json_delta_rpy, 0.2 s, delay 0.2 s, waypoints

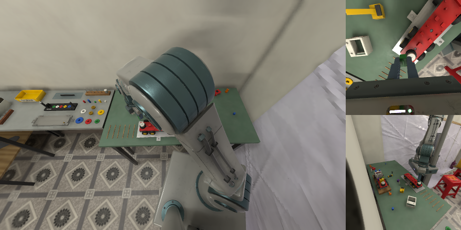R 281 454 120, 1 1 -100, -49 -87 -1, 15. Base. Camera -9 186 675, 52 14 -84, 28 -96 1

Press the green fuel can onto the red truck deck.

{"arm": {"position": {"x": -13.8, "y": -71.0, "z": -1.4}, "rotation": {"roll": -0.2, "pitch": 0.0, "yaw": 36.3}, "grip": 0.00}, "base": {"forward": -0.1, "left": 0.0, "turn_left": 0.0}}
